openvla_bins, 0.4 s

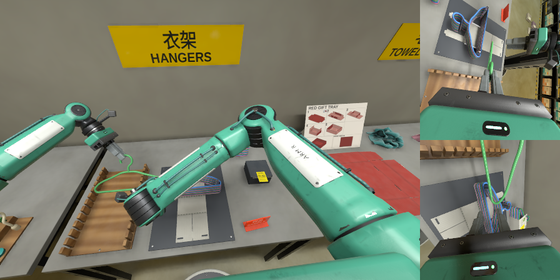R -179 198 582, -7 16 99, -8 -98 15, 30. L -351 65 603, 60 74 29, 10 29 -95, 6. Base. Camera 744, 0 -73 -68

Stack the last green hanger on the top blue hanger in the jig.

125 128 124 133 128 128 69 198 121 141 72 132 122 0 128 128 128
